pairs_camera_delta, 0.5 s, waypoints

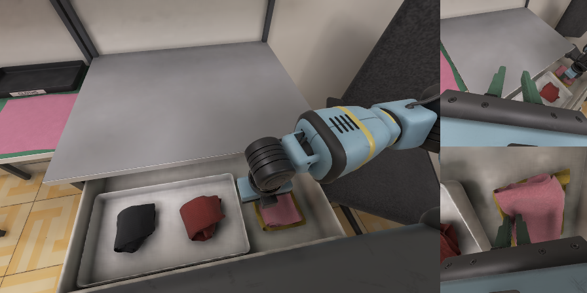R 110 142 489, 12 54 83, 97 -22 1, 10. L -333 -44 248, 49 -29 82, 82 46 -33, 30. Base. Head -10 55. Camera 510, 0 -57 -82

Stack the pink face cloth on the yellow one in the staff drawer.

R: position x=+5 y=-1 z=+1 rotation rx=+0.0 ry=+0.2 rz=-0.2 grip=-10 | L: position x=+0 y=+0 z=+0 | base forward=+0 left=+0 turn_left=+0.0
